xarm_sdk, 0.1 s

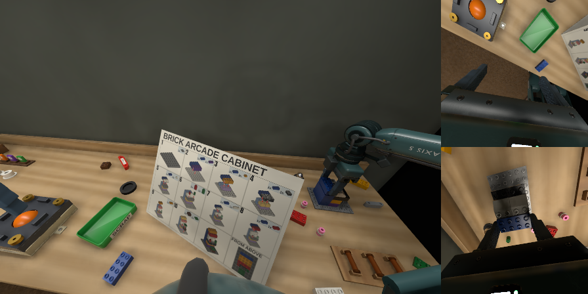R 407 -437 938, 0 0 -100, -96 28 -1, 62. L 321 399 1102, 1 -1 -100, 0 -100 1, 110. Base. Camera 116 -12 1355, 80 -11 -59, -14 -99 0
right.set_servo_cartesian([406.6, -437.2, 938.5, -179.7, -0.1, -106.1])
right.set_gripper_position(482)
left.set_servo_cartesian([320.5, 398.8, 1102.2, 179.4, -0.6, 0.1])
left.set_gripper_position(850)
base.move(0.0, 0.0, 0.0)

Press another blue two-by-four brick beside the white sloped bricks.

right.set_servo_cartesian([406.6, -437.2, 926.0, -179.7, -0.1, -106.1])
right.set_gripper_position(399)
left.set_servo_cartesian([320.7, 398.7, 1102.2, 179.4, -0.6, 0.1])
